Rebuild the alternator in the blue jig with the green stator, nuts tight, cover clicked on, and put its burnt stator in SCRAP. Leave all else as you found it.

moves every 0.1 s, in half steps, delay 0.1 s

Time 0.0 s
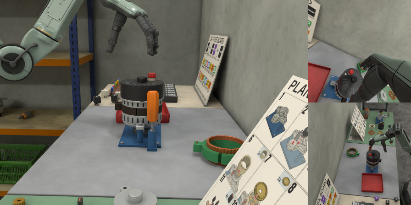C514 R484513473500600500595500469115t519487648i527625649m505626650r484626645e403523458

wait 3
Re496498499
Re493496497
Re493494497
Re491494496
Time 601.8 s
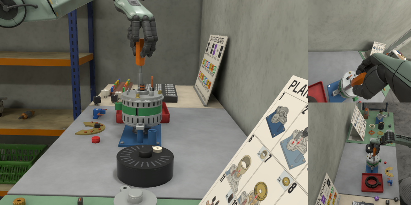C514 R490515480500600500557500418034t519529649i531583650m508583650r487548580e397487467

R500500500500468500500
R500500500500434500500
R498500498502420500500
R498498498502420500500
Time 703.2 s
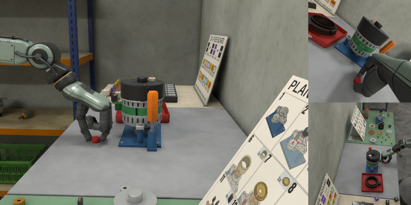C514 R459574452500600500600500498010t520535649i521576651m508552590r487549580e345498446

Rt501510497i501490497
Ri501492498m500500496r500500496
Ri501492498m500500496r500500497
Rm500500496r500500497
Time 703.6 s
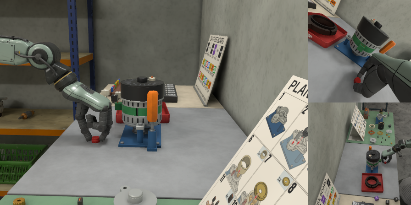C514 R459574452500600500600500498008t520536648i521574650m508553586r487549576e345498446

Ri501491497m500500496r500501497
hold
Rm500500496r500501497
R500492500
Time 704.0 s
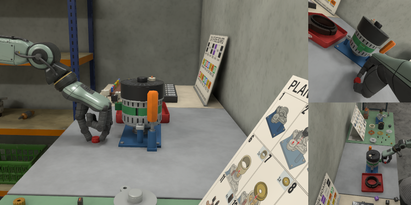C514 R459574452500600500600500498008t520536648i521574650m508553581r487550572e345498446

R502480500t500507498i501493498m500500497r500501497
R504458503t500507499m500501497
R507432503r500501498
R511414506
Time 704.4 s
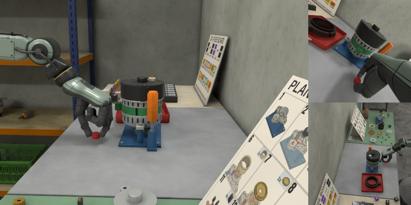C514 R460570452500600500600500497009t519536648i521574650m508553577r487551568e344498446

R513404507i501494499
R513400507
R513398507
R515400507
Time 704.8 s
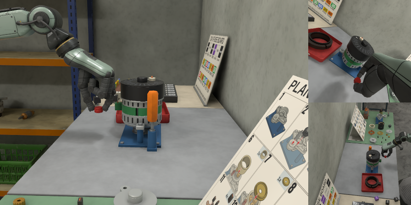C514 R462549453501600500600499497009t519536648i521575650m508554575r487551567e345498446

R515402507
R524416513
R543438522
R563464532
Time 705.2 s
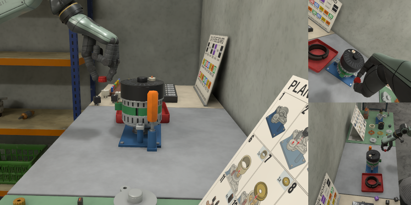C514 R466528455501600500600499497009t519537648i521575650m508554575r487551567e353498446

R580488542
R589502546
R589508546
R579510544
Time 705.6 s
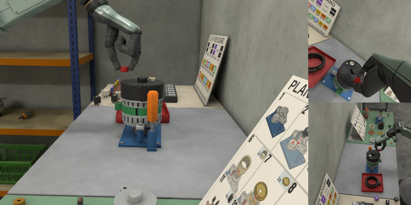C514 R482524464500600500600500497009t519537648i521575650m508554575r487551567e372497449

R568510538
R552506526
R533504517
R517502509
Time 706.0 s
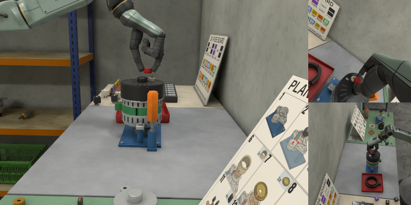C514 R497526472499600500600501497009t519537648i521575650m508554575r487551567e386493452

hold
R500500500
hold
hold
